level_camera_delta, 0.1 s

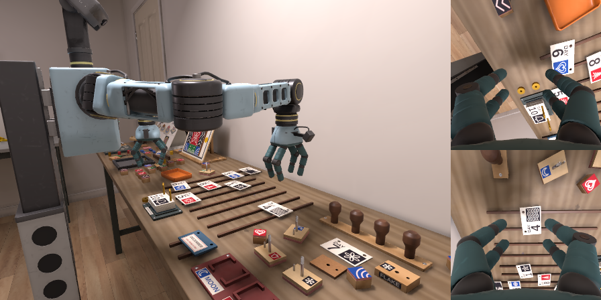R 162 230 715, 0 100 0, -86 0 -51, 55, tips 19 -36 131, 19 36 131, -19 36 131, -19 -36 131. L -279 240 930, 0 100 0, 99 0 13, 56, tips 19 36 131, 19 -36 131, -19 -36 131, -19 36 131. Base. Camera 357, -1 22 98, 100 4 0

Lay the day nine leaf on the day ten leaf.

R501500499500500500501t500500500i500501500m500500500r500500500 L501500499500500500501t500500500i500500500m500499500 B504514488
